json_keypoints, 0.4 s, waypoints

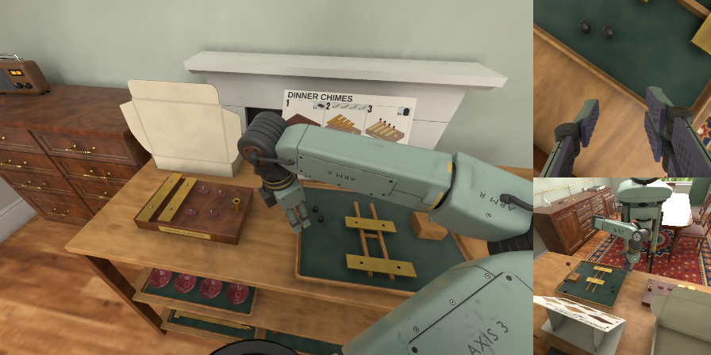R 577 -123 111, 11 -30 -95, -95 -31 -1, 46. Base. Camera 240 -11 533, 75 -10 -65, -13 -99 0
{"arm": {"points": [563.9, -86.8, 224.5, 607.8, -112.7, 111.1, 545.4, -133.3, 110.6]}, "base": [0.0, 0.0, 0.000]}

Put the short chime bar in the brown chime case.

{"arm": {"points": [507.4, -225.9, 216.8, 533.5, -267.9, 102.7, 468.6, -257.5, 102.9]}, "base": [-0.1, -0.1, 0.000]}
